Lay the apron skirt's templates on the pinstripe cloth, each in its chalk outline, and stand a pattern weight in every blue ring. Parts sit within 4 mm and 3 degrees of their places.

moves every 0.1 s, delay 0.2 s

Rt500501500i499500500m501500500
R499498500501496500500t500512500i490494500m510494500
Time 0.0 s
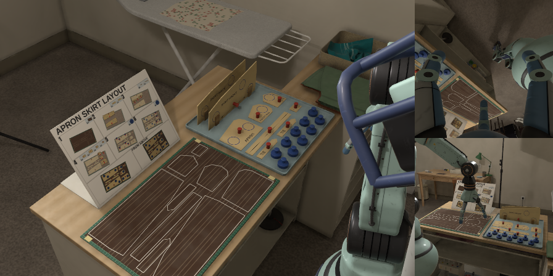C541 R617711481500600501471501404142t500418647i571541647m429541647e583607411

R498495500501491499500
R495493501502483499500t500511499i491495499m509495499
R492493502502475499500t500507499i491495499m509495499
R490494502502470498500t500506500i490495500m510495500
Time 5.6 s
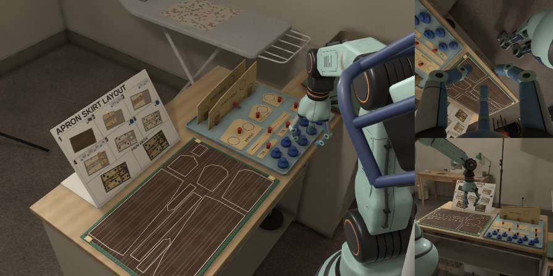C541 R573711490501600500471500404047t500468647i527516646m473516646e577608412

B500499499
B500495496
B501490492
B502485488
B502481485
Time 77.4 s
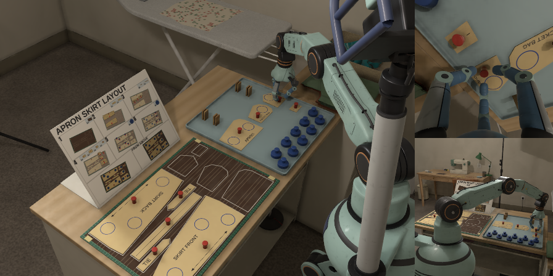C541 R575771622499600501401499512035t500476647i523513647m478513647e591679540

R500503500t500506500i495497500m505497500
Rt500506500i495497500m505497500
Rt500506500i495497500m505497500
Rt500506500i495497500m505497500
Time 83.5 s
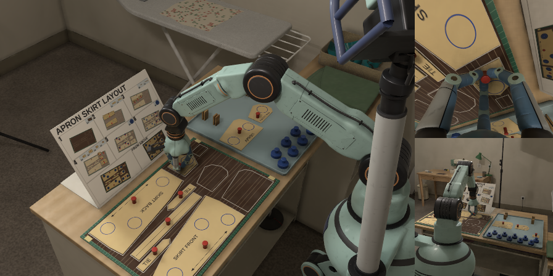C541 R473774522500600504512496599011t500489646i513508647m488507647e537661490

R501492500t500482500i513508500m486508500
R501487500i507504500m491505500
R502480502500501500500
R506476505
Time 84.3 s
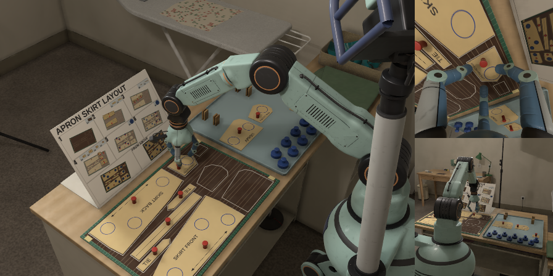C541 R477763525500600504514496599048t500468646i528516646m472516647e542652490

R545493539499511500500
R545495540499511499500
R546498541499512500500
R545499540499511500500
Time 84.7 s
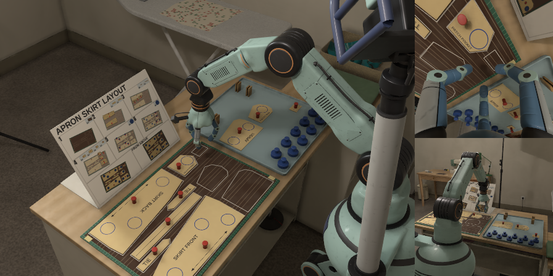C541 R495758541500600502527498596048t500468646i528516646m472516647e553645497

R542501537499510500500
R538503534500508500500
R533505529500506500500
R528507524500504499500
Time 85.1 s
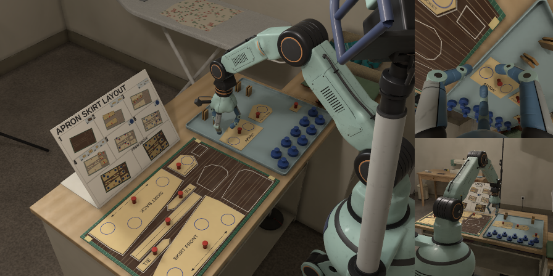C541 R513758557500600501541500591048t500468646i528516646m472516647e562643506

R521509518500503499500
R515510513
R508509507
R503506503
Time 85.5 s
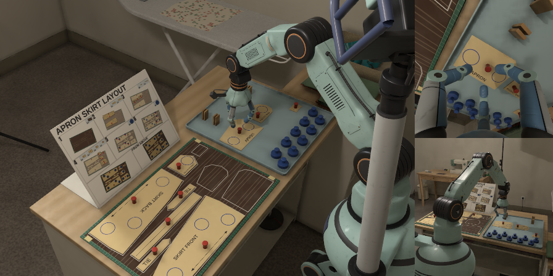C541 R527760569500600500549500587048t500468646i528516646m472516647e567645512

R501503501
hold
hold
hold
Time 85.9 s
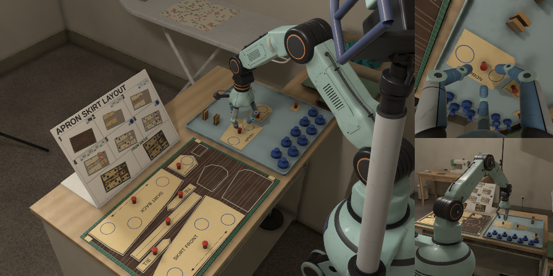C541 R530763571500600500549500587048t500468646i528516646m472516647e567647514

hold
R500505500t500504500i496498500m504498500
R500511499
R499516499500500501500i496498500m504498500
R499518500t500504500i496498500m504497500
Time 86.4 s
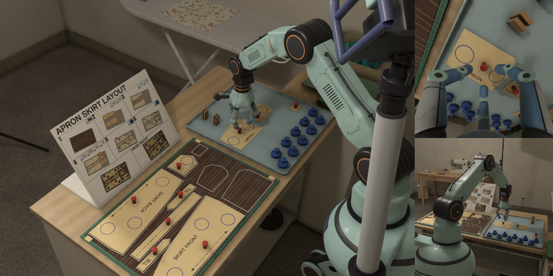C541 R530764571500600500549500587047t500468646i527516646m473516647e567647514

R500516500i496498500m504497500
R500513500t500504500i496498500m504497500
R500509500t500504500i496498500m504498500
R500505500i496498500m504498500
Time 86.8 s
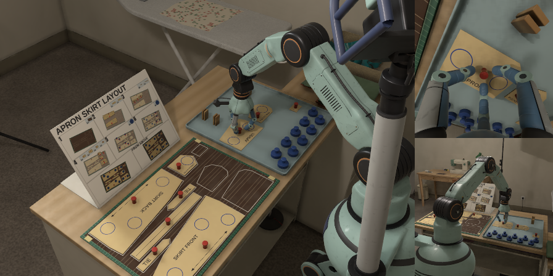C541 R530771571499600500549500587036t500473646i522513646m478513647e566651516

R500503500t500504500i496498500m504498500
Rt500504500i496497500m504498500
Ri496497500m504498500
Rt500504500i496497500m505498500
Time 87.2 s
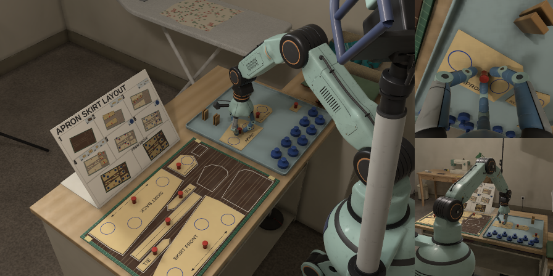C541 R530774571499600500549500587026t500478646i517510646m483510647e565653517

Rt500504501i496498500m505497500
Ri496498500m505497500
Rt500504500i496498500m505497500
Rt500505500i495497500m501499500
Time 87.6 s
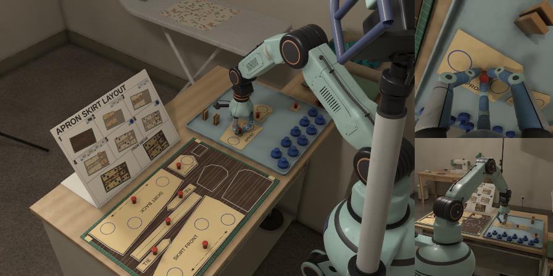C541 R530774571499600500549500587016t500483647i513508647m487508647e565653517

R500498500t500506500i500500499
R500497500t500503498i495497497m507496496
R500493500t500507496i489494494m513493493
R500489500t500508494i487492492m515491491
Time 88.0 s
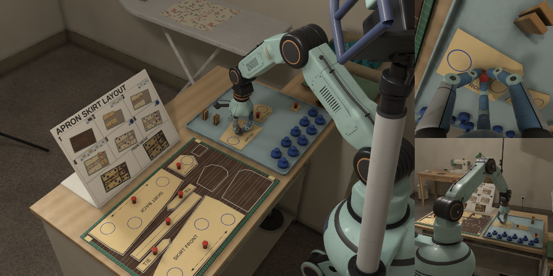C541 R530774571499600500549500587012t500486648i512507648m488507648e565653517

R501482496i487493493m513493493
R501477491
R500479478m513493492
R500484463
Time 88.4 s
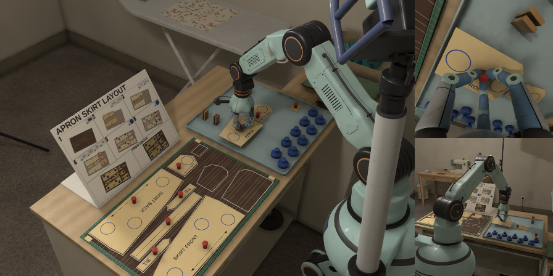C541 R530769571499600500549500587009t500487646i511506646m490506647e566649515

R500489450
R500492443t500509496i486493492m514493492
R501495441t500510495m515492491
R501498440t500511494i484491490m517491490
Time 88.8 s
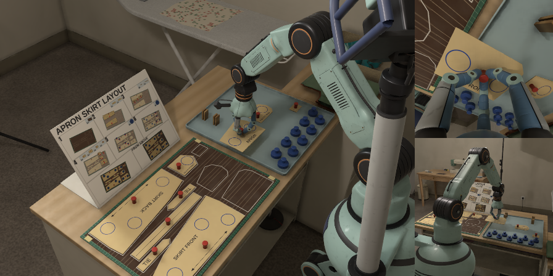C541 R530761552499600501549500587009t500487646i511506646m490505646e568638505

R501500440t500512494
R501501442
R501503446499500499500
R501505450
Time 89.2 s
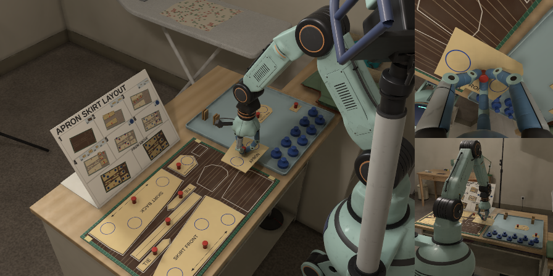C541 R530761529499600501549500587009t500487646i511506646m490505646e569628492

R500508458
R500511465
R500514476
R500516487
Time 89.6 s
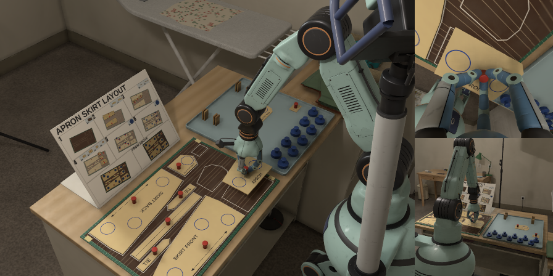C541 R530763505500600501549500587009t500487646i511506646m490505646e567624483

R500514495
R500509498
R500504500
R500501500
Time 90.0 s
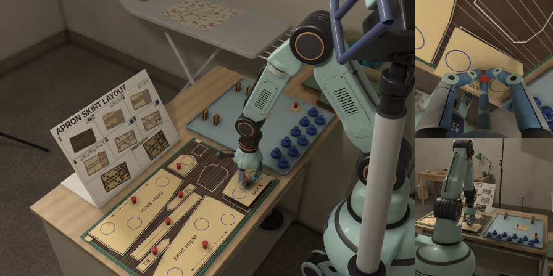C541 R530770500500600500549500587009t500487646i511506646m490505646e563627483

hold
hold
hold
R501503500502501498500
R501506501504502497500t500511495i483492490
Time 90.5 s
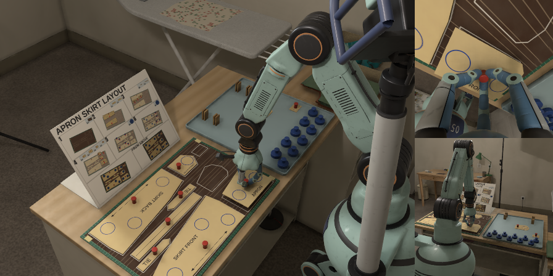C541 R530770500500600500549500587009t500487646i511506646m490505646e562628483

R500508501
R500507500501500499500
R500505500
R500503500
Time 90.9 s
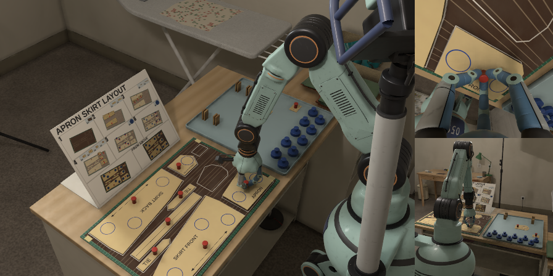C541 R531773500503600503551496586009t500487646i510506646m490505647e560630483

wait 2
R500501500t500508496i487494493m513493493
Rt500503499i495498498m505498498
Rt500499500i501500500m499501500
R500500500t500497500i503502500m497502500
R500499500t500495500i504502500m496502500
R501497500t500482500i515509499m483510499
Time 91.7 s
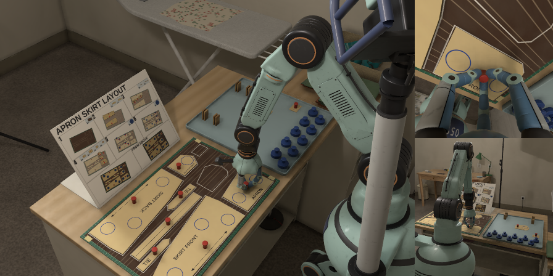C541 R531774500503600503551496586010t500486646i511507647m489506647e559631484

R501493500i516509500
R500488500t500488500i512507500
R500481502m494503500
R501476506500501500500
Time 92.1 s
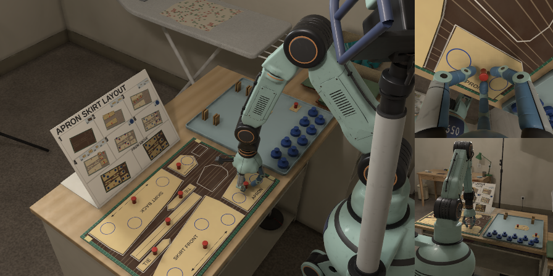C541 R531773500503600503550496586037t500472646i522513646m478513646e560629483

R505477520500504500500
R508480535499506500500
R509485547499509500500
R510489554500512500500
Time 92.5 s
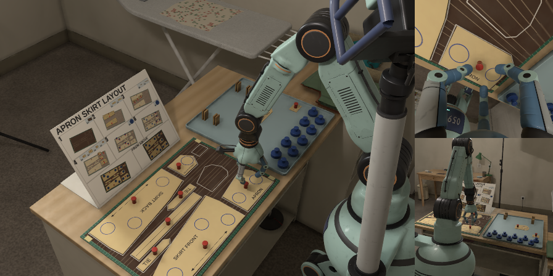C541 R532763504503600503553496585048t500468646i528516646m472516646e567624481

R512492557500514500500
R512494557500515501500
R512496559500517501500
R511497558501517501500
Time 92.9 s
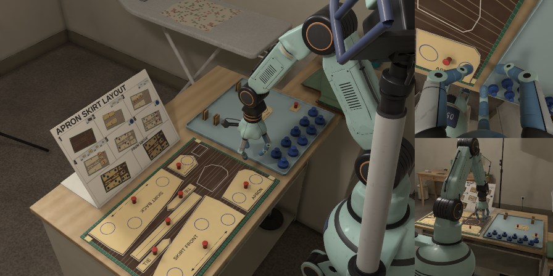C541 R536758527503600501566497575048t500468646i528516646m472516646e572625489

R511498558501517500500
R511500558500517500500
R511501558500516501500
R511502556501515501500
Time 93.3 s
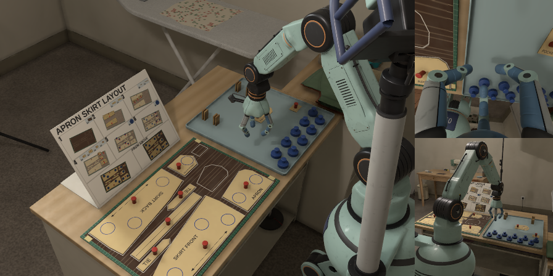C541 R542756552501600500583499556048t500468646i528516646m472516646e574631501

R510504552501512500500
R509505546501509500500
R508507541501507500500
R506509534501505500500
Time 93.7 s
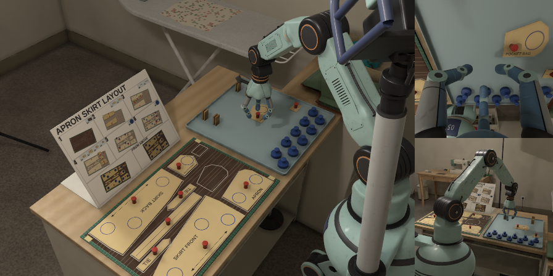C541 R546757577500600499593500536048t500468646i528516646m472516646e576641515

R505510525501504501500
R504510517
R502509510
R500507504
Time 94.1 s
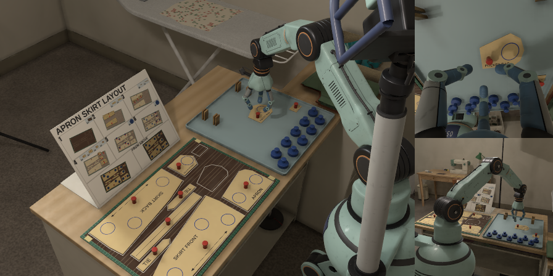C541 R549761592500600499596500527048t500468646i528516646m472516646e577652524

R499504501
hold
R500500500
hold
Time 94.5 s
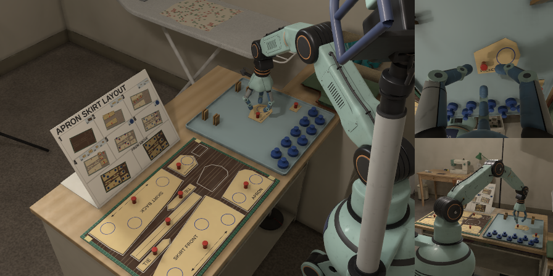C541 R550764595500600500596500527048t500468646i528516646m472516646e577655526

hold
R500505500t500504500i496498500m504498500
R500511500500501500500
R500515500t500504500i496498500
R500517500t500504500i496498500m504498500
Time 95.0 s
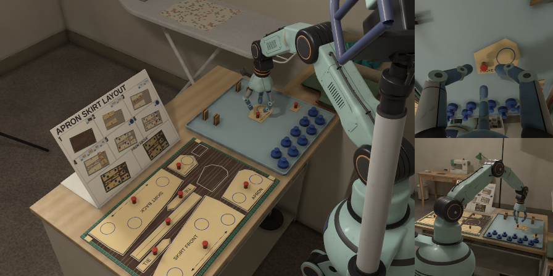C541 R550765595500600500596500527047t500469646i527516646m472516646e577655526

R500516500501500500500t500504500i496498500m504498500
R500513500t500504500i496498500m504498500
R500509500t500504500i496497500m504498500
R500506500t500504500i496497500m504498500
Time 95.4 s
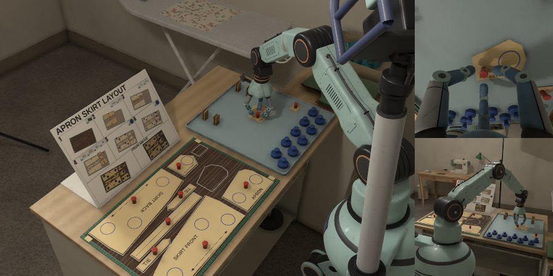C541 R550771595500600500597500526036t500474646i522513646m477513646e576659528

Rt500504500i496497500m504498500
Rt500504500i496498500m504498500
Rt500504500i496498500m504498500
Rt500504500i496498500m504498500
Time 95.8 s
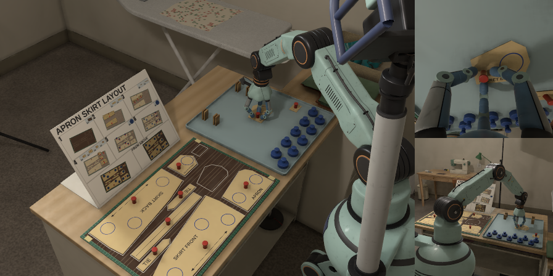C541 R550774595500600501597500526026t500479646i518510646m481511646e576661528

Rt500504500i496498500m504498500
Rt500504500i496497500m504497500
Rt500504500i496497500m504497500
Rt500502500i495497500m504497500
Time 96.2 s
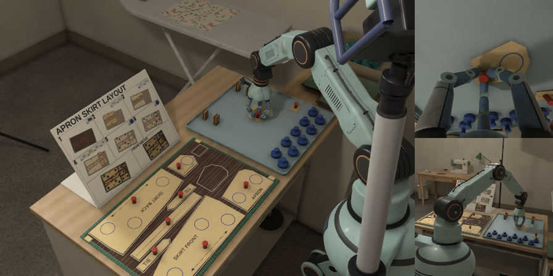C541 R550774595500600501597500526017t500484646i514508647m486509646e576661528

R500499500t500503498i495497497m504498497
R500497500t500507496i489494493m510494493
R500494500t500512493i484491489m516491489
R500490500
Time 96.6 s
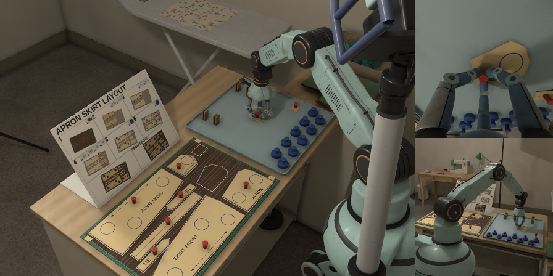C541 R550774595500600501597500526012t500485647i512506648m488507647e576661528

R499484498m515492492
R497478495
R491477485t500510495
R484482472
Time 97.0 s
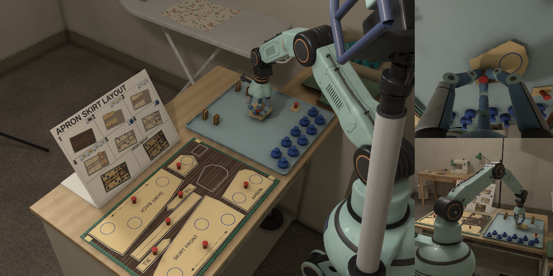C541 R550770595500600501597500526009t500487645i510505646m489506645e576658527

R478486462
R474490455
R473493452
R472495450
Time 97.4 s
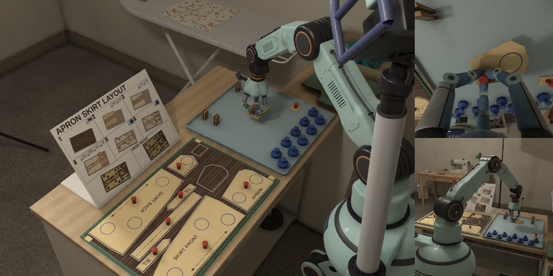C541 R545762586499600501597500526009t500487645i510505646m489506646e574647519

R472496450
R472497450
R472499450
R472500450
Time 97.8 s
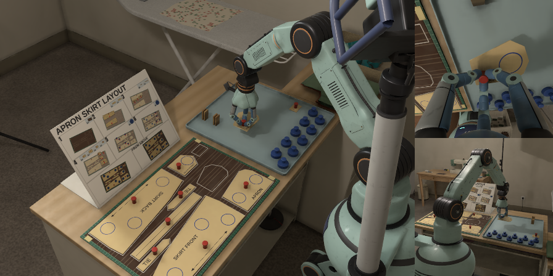C541 R532759565500600501597500526009t500487645i510505646m489506646e569639507

R472501450499500500500
R471502449
R472503450
R472504451499500500500
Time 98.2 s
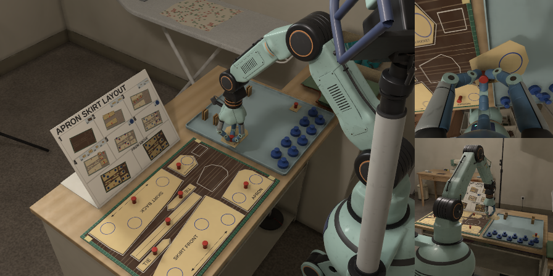C541 R518759540500600501597500526009t500487645i510505646m489506646e564634496

R474506455
R477508460
R481510467
R484513472
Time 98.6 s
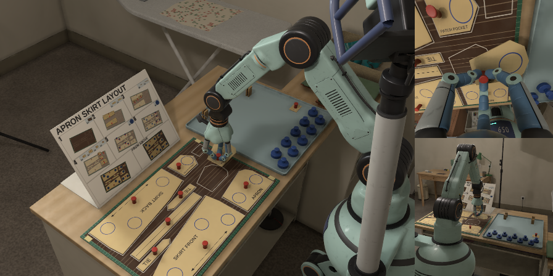C541 R506761518500600500597500526009t500487645i510505646m489506646e557634487

R490515482
R495516491
R498513497
R499508499
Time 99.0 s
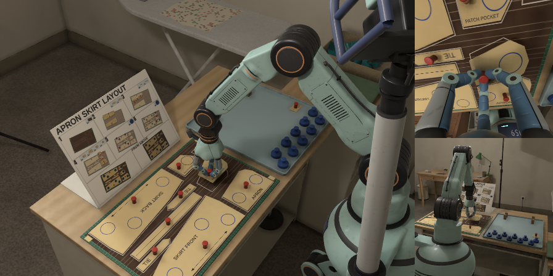C541 R500766506500600500597500526009t500487645i510505646m489506646e552637483

R500504500
hold
hold
R500500500
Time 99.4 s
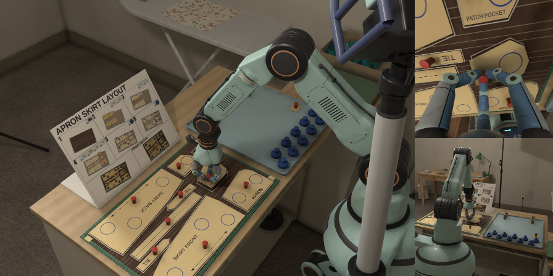C541 R499770505500600500597500526009t500487645i510505646m489506646e549639484

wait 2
R500504501501500498500
R500507501502501497500
R499508500502501497500i485493491m515492491
R500507500501501497500
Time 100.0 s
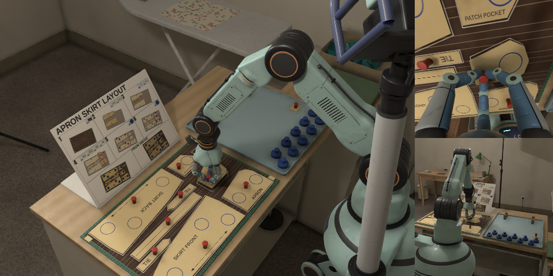C541 R499772505502600501597498526009t500487645i510505646m489506646e549640484

R500505500
R500503500
hold
hold
